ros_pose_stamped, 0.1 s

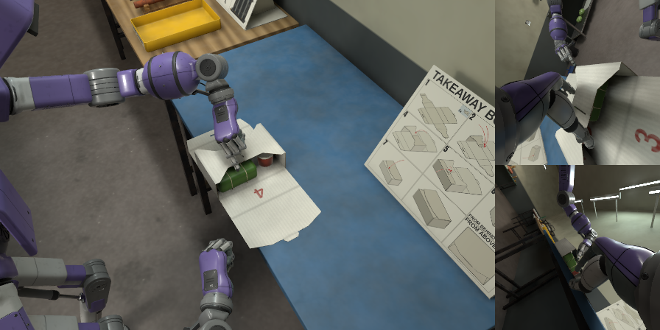R 471 -218 6, 63 55 -55, -1 71 70, 10, tips 15 29 124, 15 64 125, 6 43 75, -10 40 66. L 613 2 67, 33 -21 -92, 52 85 0, 70, tips 15 12 123, 16 -103 125, 7 -43 74, -10 -40 66. Base. Camera 353 -712 867, 24 62 -75, 90 -44 -7
right_pose: {position: {x: 0.4712, y: -0.2183, z: 0.0064}, orientation: {x: 0.125, y: 0.871, z: 0.360, w: 0.310}}
right_gripper: {position: 0.0096}
right_thumb: {thumb_x: 0.0151, thumb_y: 0.0294, thumb_z: 0.1244}
right_index: {index_x: 0.0152, index_y: 0.0644, index_z: 0.1251}
right_middle: {middle_x: 0.0065, middle_y: 0.0435, middle_z: 0.0746}
right_ring: {ring_x: -0.0099, ring_y: 0.0400, ring_z: 0.0659}
left_pose: {position: {x: 0.6127, y: 0.0021, z: 0.0665}, orientation: {x: 0.266, y: 0.943, z: -0.055, w: 0.191}}
left_gripper: {position: 0.0699}
left_thumb: {thumb_x: 0.0147, thumb_y: 0.0118, thumb_z: 0.1231}
left_index: {index_x: 0.0156, index_y: -0.1027, index_z: 0.1247}
left_middle: {middle_x: 0.0066, middle_y: -0.0435, middle_z: 0.0741}
left_ring: {ring_x: -0.0099, ring_y: -0.0402, ring_z: 0.0660}
base: {forward: 0.0000, left: 0.0000, turn_left: 0.000}

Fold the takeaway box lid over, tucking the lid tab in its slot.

right_pose: {position: {x: 0.4771, y: -0.2192, z: 0.0058}, orientation: {x: 0.131, y: 0.864, z: 0.365, w: 0.321}}
right_gripper: {position: 0.0098}
right_thumb: {thumb_x: 0.0155, thumb_y: 0.0291, thumb_z: 0.1244}
right_index: {index_x: 0.0151, index_y: 0.0647, index_z: 0.1251}
right_middle: {middle_x: 0.0064, middle_y: 0.0434, middle_z: 0.0746}
right_ring: {ring_x: -0.0099, ring_y: 0.0401, ring_z: 0.0658}
left_pose: {position: {x: 0.6125, y: 0.0021, z: 0.0666}, orientation: {x: 0.267, y: 0.943, z: -0.055, w: 0.192}}
left_gripper: {position: 0.0696}
left_thumb: {thumb_x: 0.0148, thumb_y: 0.0113, thumb_z: 0.1232}
left_index: {index_x: 0.0153, index_y: -0.1054, index_z: 0.1236}
left_middle: {middle_x: 0.0066, middle_y: -0.0434, middle_z: 0.0741}
left_ring: {ring_x: -0.0099, ring_y: -0.0402, ring_z: 0.0661}
base: {forward: 0.0001, left: 0.0000, turn_left: 0.000}
